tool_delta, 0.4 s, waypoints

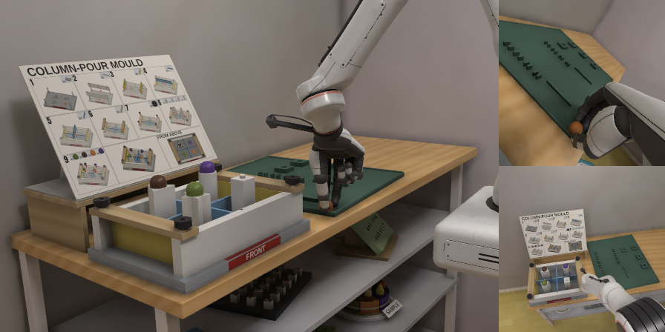R 170 394 1269, -1 100 0, 39 0 92, 20, tips 21 43 176, 34 88 178, 9 82 177, -14 57 89, -30 57 80. Base. Camera 426, -1 23 97, 100 4 0

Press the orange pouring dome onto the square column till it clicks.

R509485468499500500485t501515496i498491497m499493497r500501493l500501495 B500500500
